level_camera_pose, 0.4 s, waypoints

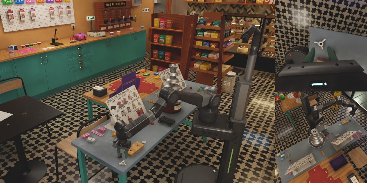R -99 1025 1234, 1 100 1, -92 0 38, 42. Base. Camera 1093, 0 41 91, 100 0 0
R475756559501600501408500538042 B500500500

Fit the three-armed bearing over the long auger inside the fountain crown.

R475757558500600500408500538042
